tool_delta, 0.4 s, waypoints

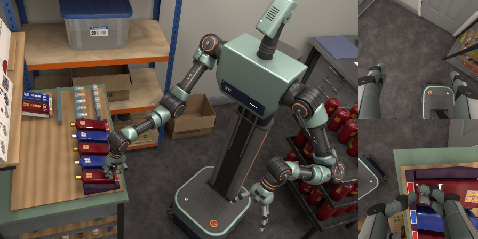R -141 1256 854, -10 99 -2, -95 -10 -29, 6, tips 0 -12 136, 12 11 146, -12 12 146. L 416 1119 619, -30 90 -32, -73 0 68, 126, tips 0 75 145, 12 -74 147, -12 -74 147. Base. Camera 1331, 9 71 70, 99 -13 0

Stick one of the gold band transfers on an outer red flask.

R500497493499500500506t500499500i500506503m500505503 L501500502501499500500 B500500500
